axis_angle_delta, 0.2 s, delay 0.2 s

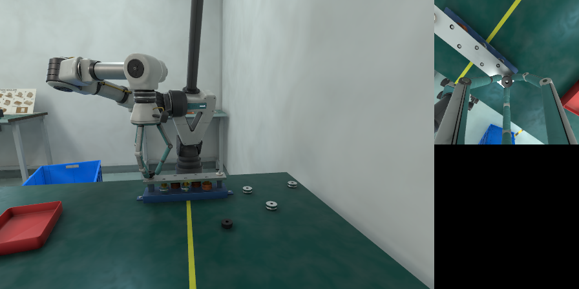R 610 -285 86, -1 0 -100, -4 -100 0, 26, tips 0 -19 200, 17 10 200, -17 10 200. Base. Camera 1295 -349 329, -90 37 -24, 38 93 0

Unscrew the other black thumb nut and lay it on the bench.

position: 0.0 0.1 0.0; rotation: -0.01 -0.03 -1.00 13.5; gripper: 0.2; thumb: 0.0 1.2 -0.4; index: -1.5 -0.8 -0.5; middle: 1.5 -0.9 -0.5
